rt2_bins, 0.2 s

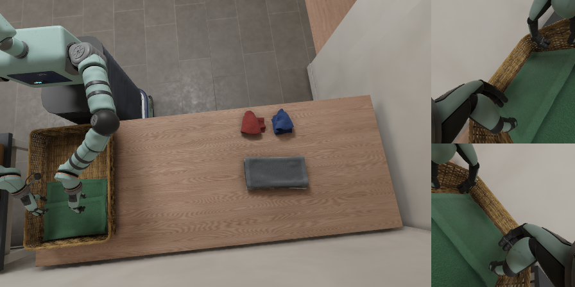R 636 -88 104, 11 2 -99, 98 15 12, 32, tips 12 17 104, 18 62 105, 3 62 105. L 640 82 104, 11 -2 -99, -98 18 -11, 32, tips 12 -17 104, 18 -62 105, 4 -62 105. Base. Camera 643 700 1186, -20 0 -98, 9 100 -1

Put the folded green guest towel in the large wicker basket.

0 108 128 125 127 130 126 153 128 128 128 128 128 128 128 128 128 108 128 125 130 129 128 152 128 128 128 128 128 128 128 128 128 128 128 128
